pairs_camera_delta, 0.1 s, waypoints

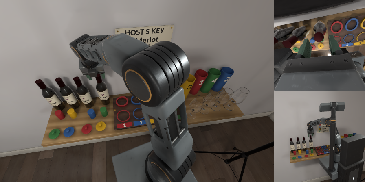R -199 -79 631, -4 42 91, 99 -12 10, 54. Base. Camera 686, 0 -64 -77

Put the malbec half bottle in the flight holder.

position x=-1 y=+16 z=+38 | base forward=+0 left=+0 turn_left=+0.0
